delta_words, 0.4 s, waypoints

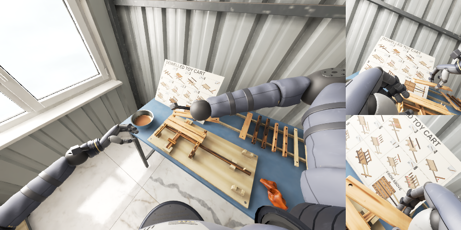R 120 445 419, 8 98 18, 24 -19 95, 27, tips 15 25 124, 24 67 125, 7 66 125, -10 43 56, -22 41 51. L -174 445 294, 95 32 4, -9 38 -92, 20, tips 15 -29 124, 21 -64 126, 4 -64 125, -12 -65 122, -28 -67 110. Base. Camera 579, 0 73 69, 100 0 0

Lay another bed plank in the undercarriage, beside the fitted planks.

R left 69 down 45 near 49 tipaway 3 cw 16 close 14t501511497i499495499m500493498r500500500l500500500 L right 0 open 1t500501501i500500500m500500500r500500500l500500500 B500500500
